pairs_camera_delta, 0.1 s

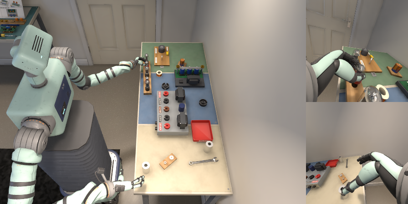R -92 317 1004, 28 -27 92, 94 28 -20, 81, tips 13 -10 103, 18 89 104, 3 90 105. L -49 -285 1674, 85 19 49, 16 79 -59, 20, tips 13 -21 104, 18 -54 106, 3 -54 105. Base. Camera 1262, 0 -60 -80

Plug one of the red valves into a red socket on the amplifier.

R: thumb thumb_x=+0 thumb_y=+0 thumb_z=+0 | L: position x=+1 y=-25 z=-34 grip=-15 thumb thumb_x=+1 thumb_y=-14 thumb_z=-4 index index_x=-1 index_y=+10 index_z=-3 middle middle_x=+0 middle_y=+5 middle_z=-2 | base forward=+0 left=+0 turn_left=+0.0
